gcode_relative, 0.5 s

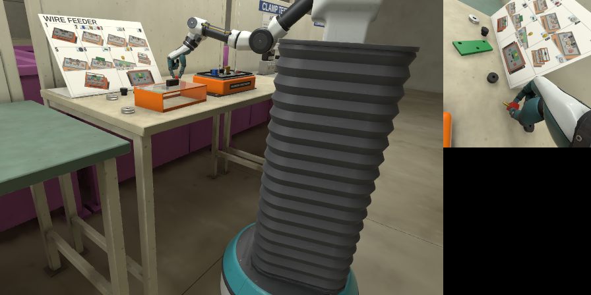R 634 -232 898, 0 0 -100, 88 48 0, 3, tips 15 33 124, 16 59 126, 6 44 68, -10 40 60, -21 40 54. Base. Camera 53 952 1089, 26 -89 -38, -95 -30 6

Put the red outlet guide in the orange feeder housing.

G91 G1 X-19.0 Y-69.1 Z69.0 A0.0 B-0.2 C-13.7 S0.0
M100 (middle) 0.1 0.2 -3.3
M100 (ring) 0.2 1.0 -2.6
M100 (little) -0.4 1.2 -2.3
